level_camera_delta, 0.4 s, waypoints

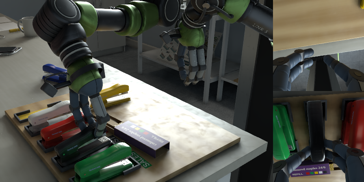R -95 341 586, 9 100 1, -63 5 77, 20, tips 0 -20 145, 12 17 147, -12 16 146. L 133 303 785, 0 100 0, -37 0 93, 20, tips 0 19 145, 12 -18 147, -12 -18 147. Camera 1160, 0 40 92, 100 1 0

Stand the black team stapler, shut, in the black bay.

R501506503496500509485t500520492i500481492m500483493 L500500500500500500499t500500500i500500500m500500500
